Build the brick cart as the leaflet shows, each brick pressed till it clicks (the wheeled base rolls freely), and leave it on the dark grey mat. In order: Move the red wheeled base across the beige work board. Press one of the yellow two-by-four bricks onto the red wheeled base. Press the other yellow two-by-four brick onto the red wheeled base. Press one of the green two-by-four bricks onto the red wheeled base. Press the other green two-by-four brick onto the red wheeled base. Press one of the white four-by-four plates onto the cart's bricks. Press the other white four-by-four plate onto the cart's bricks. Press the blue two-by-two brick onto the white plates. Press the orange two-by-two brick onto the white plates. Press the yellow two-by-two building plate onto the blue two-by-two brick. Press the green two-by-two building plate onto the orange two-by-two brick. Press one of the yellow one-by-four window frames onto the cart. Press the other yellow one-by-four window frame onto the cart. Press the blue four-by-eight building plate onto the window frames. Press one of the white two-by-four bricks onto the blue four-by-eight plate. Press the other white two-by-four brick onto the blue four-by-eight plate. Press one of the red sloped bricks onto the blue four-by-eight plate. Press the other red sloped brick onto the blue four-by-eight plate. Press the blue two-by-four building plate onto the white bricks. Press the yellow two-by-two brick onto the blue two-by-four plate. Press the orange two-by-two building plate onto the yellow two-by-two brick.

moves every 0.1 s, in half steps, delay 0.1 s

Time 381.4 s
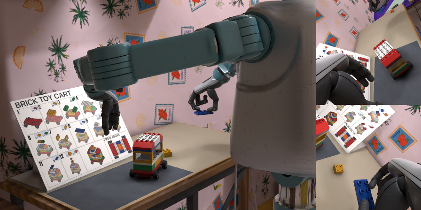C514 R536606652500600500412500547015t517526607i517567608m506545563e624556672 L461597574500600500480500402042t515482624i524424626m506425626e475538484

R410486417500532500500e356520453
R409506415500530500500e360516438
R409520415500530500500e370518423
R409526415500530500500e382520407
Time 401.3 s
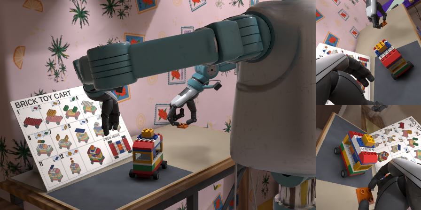C514 R516614635502600499406502467016t517525607i517567608m506545563e605550671 L461598574500600500480500402042t516482625i524425625m507425626e475538484

R415466420500488500500e404490457 Le499492502
R418466420499488502500e410490449
R424468428499488502500
R433474437500490500500
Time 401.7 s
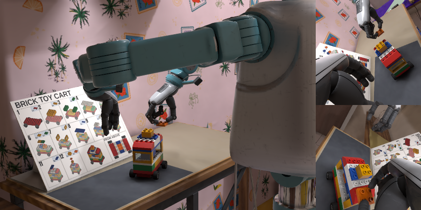C514 R498607618503600499409502458016t517525607i517567608m506545563e584547662 L461597574500600500480500402042t516482625i524425625m507425626e475537484

R449494452500492500500
R463510466500492503500
R484512482
R495504493
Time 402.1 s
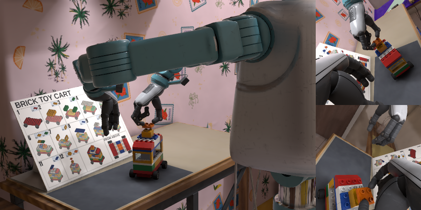C514 R488607609503600499412502453016t517525607i517567608m506545563e572547652 L461598574500600500480500402042t516482625i524425625m507425626e475537484

R500500500500500500500
hold
hold
R501504498
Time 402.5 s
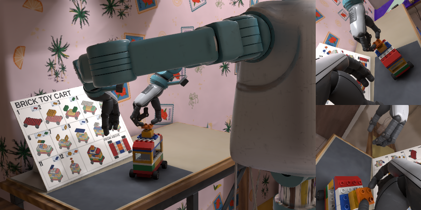C514 R488607608503600499412502453016t517525607i517567608m506545563e572548651 L461597574500600500480500402042t516482625i524425625m507425626e475537484

R504506498499502502500
hold
R500504500
R497506500
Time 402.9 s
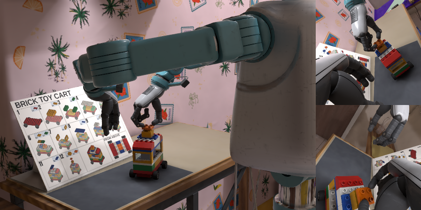C514 R488608608502600498412501453016t517525607i517567608m506545563e572548652 L461597574500600500480500402042t516482625i524425625m507425626e475537484

R498506499
R500510500
R500514500501500498500
R502518501
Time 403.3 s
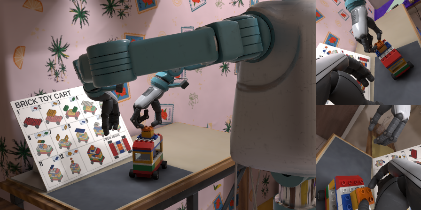C514 R488609608502600498412501453016t517525607i517567607m506545563e572549651 L461597574500600500480500402042t516482625i524425625m507425626e475537484

R502522501
Rt502520491i503483493
R502514504
R502508504
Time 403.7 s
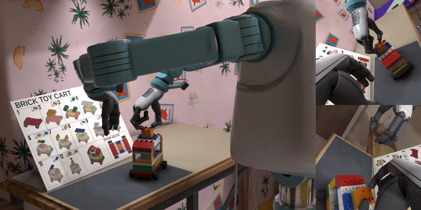C514 R488609608502600499412501453016t517525607i517567607m506545563e572549651 L461597574500600500480500402042t516482625i524425625m507425626e475537484

R502502504
R500502503500500500500
hold
R502502501
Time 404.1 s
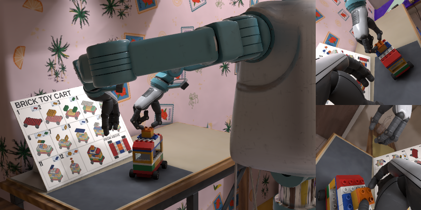C514 R488609608502600498412501453016t517525607i517567608m506545563e572549651 L461598574500600500480500402042t516482625i524425625m507425626e475537484

hold
hold
hold
Rt501510496i502491496
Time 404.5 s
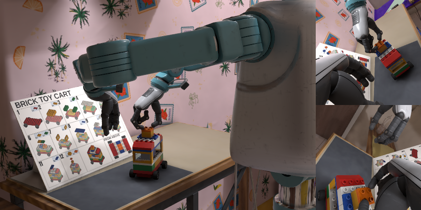C514 R488609608502600498412501453015t517525607i517567608m506545563e572549651 L461597574500600500480500402042t516482625i524425625m507425626e475537484

Rt500499500i500499500
Ri500501500
Rt500498500i500502500
hold
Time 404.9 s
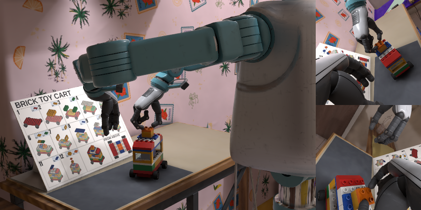C514 R488609608502600499412501453016t517525607i517567608m506545563e572549651 L461597574500600500480500402042t516482625i524425625m507425626e475537484

hold
hold
Ri499501500
Rt500501500
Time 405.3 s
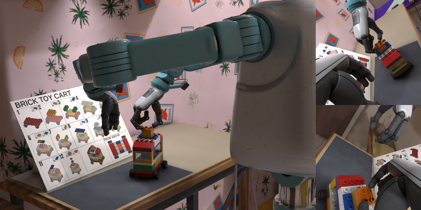C514 R488610608502600499412501453018t517523607i517569608m506545563e572549651 L461597574500600500480500402042t516482625i524425625m507425626e475537484

hold
hold
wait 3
R503486500
R506458499
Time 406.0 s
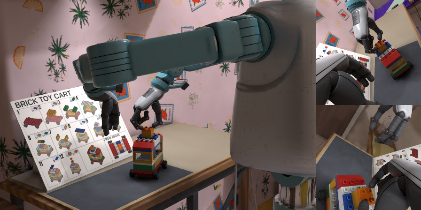C514 R488610608502600499412501453018t517524607i517569608m506545563e572549651 L461597574500600500480500402042t516482625i524425625m507425626e475537484

R521436499m500499504e512460527
R545426497m500498507e526452541
R562428498t500500499m500498508
R568434498m500500506
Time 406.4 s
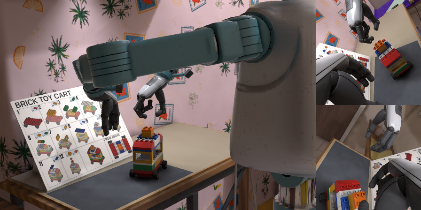C514 R493598608502600499412501453017t517524607i517570608m506543566e575542656 L461598574500600500480500402042t516482625i524425625m507425626e475537484

R564444497m500501504
R552454498m500501503
R535468497
R517486498
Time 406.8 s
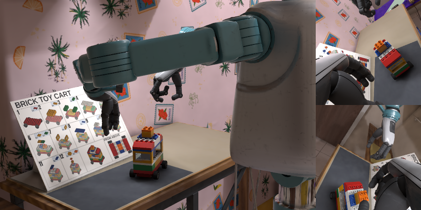C514 R506586607501600499412501453017t517524606i517570608m506543573e583536664 L461597574500600500480500402042t516482625i524425625m507425626e475537484

hold
hold
hold
hold
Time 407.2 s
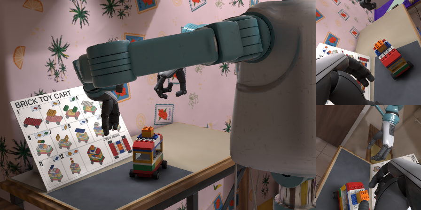C514 R508584607502600499412501453017t517524606i517570608m506543574e584535665 L461598574500600500480500402042t516482625i524425625m507425626e475537484

hold
hold
hold
hold
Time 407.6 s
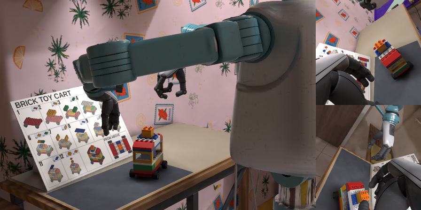C514 R508584607502600499412501453017t517524606i517570608m506543574e584535665 L461597574500600500480500402042t516482625i524425625m507425626e475537484

hold
hold
hold
hold
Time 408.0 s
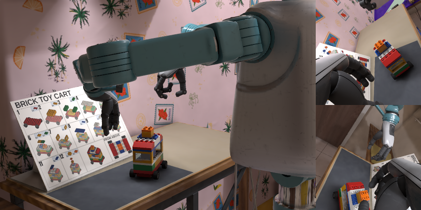C514 R508584607502600499412501453017t517524606i517570608m506543574e584535665 L461597574500600500480500402042t516482625i524425625m507425626e475537484

done
